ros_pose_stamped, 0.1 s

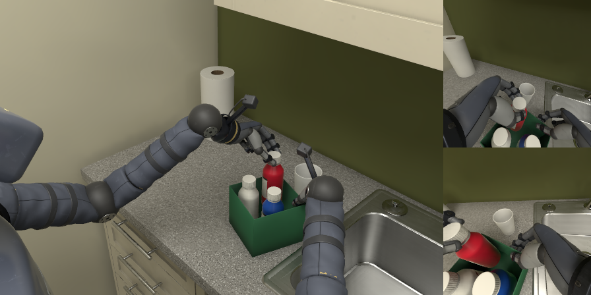R 732 11 101, -4 67 -74, 98 -13 -17, 0, tips 16 38 124, 25 53 126, 7 53 125, -10 42 57, -22 42 52. L 718 92 201, 37 -54 -75, -82 -57 0, 26, tips 15 -25 124, 23 -65 125, 5 -66 125, -10 -42 56, -22 -42 51. Camera 21 -498 799, 56 63 -53, 74 -67 -1
right_pose: {position: {x: 0.7316, y: 0.0107, z: 0.1011}, orientation: {x: -0.721, y: -0.591, z: -0.213, w: 0.292}}
right_gripper: {position: 0.0000}
right_thumb: {thumb_x: 0.0156, thumb_y: 0.0383, thumb_z: 0.1240}
right_index: {index_x: 0.0248, index_y: 0.0533, index_z: 0.1260}
right_middle: {middle_x: 0.0065, middle_y: 0.0532, middle_z: 0.1249}
right_ring: {ring_x: -0.0104, ring_y: 0.0419, ring_z: 0.0569}
right_little: {little_x: -0.0218, little_y: 0.0417, little_z: 0.0519}
left_pose: {position: {x: 0.7179, y: 0.0924, z: 0.2011}, orientation: {x: 0.831, y: -0.432, z: 0.310, w: 0.164}}
left_gripper: {position: 0.0255}
left_thumb: {thumb_x: 0.0150, thumb_y: -0.0253, thumb_z: 0.1242}
left_index: {index_x: 0.0232, index_y: -0.0654, index_z: 0.1251}
left_middle: {middle_x: 0.0055, middle_y: -0.0661, middle_z: 0.1251}
left_ring: {ring_x: -0.0101, ring_y: -0.0419, ring_z: 0.0562}
left_little: {little_x: -0.0220, little_y: -0.0421, little_z: 0.0509}

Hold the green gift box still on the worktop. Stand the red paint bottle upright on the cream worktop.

right_pose: {position: {x: 0.7307, y: 0.0116, z: 0.0999}, orientation: {x: -0.721, y: -0.592, z: -0.212, w: 0.292}}
right_thumb: {thumb_x: 0.0160, thumb_y: 0.0451, thumb_z: 0.1218}
right_index: {index_x: 0.0229, index_y: 0.0473, index_z: 0.1236}
right_middle: {middle_x: 0.0062, middle_y: 0.0501, middle_z: 0.1234}
right_ring: {ring_x: -0.0106, ring_y: 0.0421, ring_z: 0.0567}
right_little: {little_x: -0.0214, little_y: 0.0416, little_z: 0.0518}
left_pose: {position: {x: 0.7171, y: 0.0932, z: 0.2541}, orientation: {x: 0.831, y: -0.433, z: 0.309, w: 0.163}}
left_gripper: {position: 0.0111}
left_thumb: {thumb_x: 0.0172, thumb_y: -0.0468, thumb_z: 0.1178}
left_index: {index_x: 0.0220, index_y: -0.0555, index_z: 0.1222}
left_middle: {middle_x: 0.0054, middle_y: -0.0552, middle_z: 0.1210}
left_ring: {ring_x: -0.0105, ring_y: -0.0414, ring_z: 0.0568}
left_little: {little_x: -0.0214, little_y: -0.0417, little_z: 0.0511}
